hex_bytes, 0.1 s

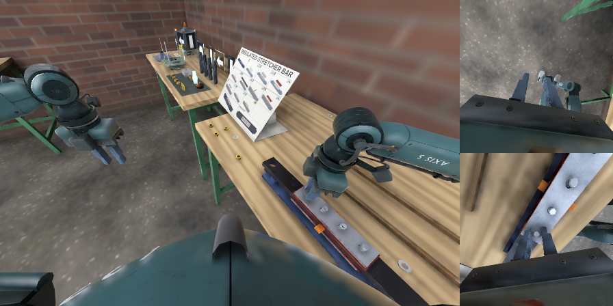R 220 372 215, 0 100 0, -26 0 -97, 21. L -329 325 291, 0 100 1, 100 0 5, 30. Base. Head 0 46. Camera 452, 0 72 70, 100 0 0

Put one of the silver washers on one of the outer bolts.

7FF7FF829800800800FFF800800800800800800B93800800800800800
